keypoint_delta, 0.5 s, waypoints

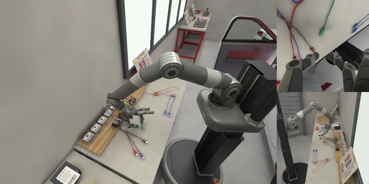R -3 814 603, 54 84 -4, 73 -45 51, 23, tips 0 -24 176, 30 125 157, 0 22 178, -30 124 157. Base. Camera 951, 0 65 76, 100 1 0

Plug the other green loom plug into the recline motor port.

R557529621435477390457507386t500500500i500500500m500500500r500500501 B500500500
